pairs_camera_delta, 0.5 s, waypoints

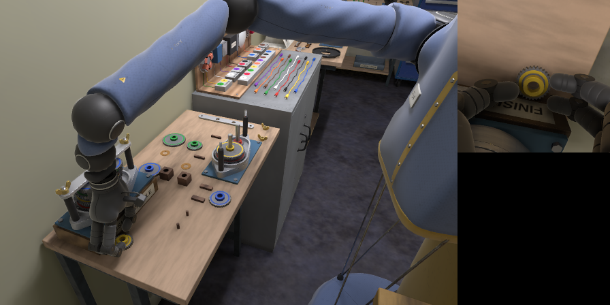R -267 214 794, 0 81 58, -21 57 -79, 34, tips 0 -29 159, 15 28 160, -15 28 160. Base. Camera 656, 0 -81 -58

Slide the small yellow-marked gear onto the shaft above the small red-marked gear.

position x=+0 y=+5 z=+3 rotation rx=-0.2 ry=+0.0 rz=+0.0 grip=-17 thumb thumb_x=+0 thumb_y=+7 thumb_z=+0 index index_x=+0 index_y=-10 index_z=+0 middle middle_x=+0 middle_y=-10 middle_z=+0 | base forward=+0 left=+0 turn_left=+0.0
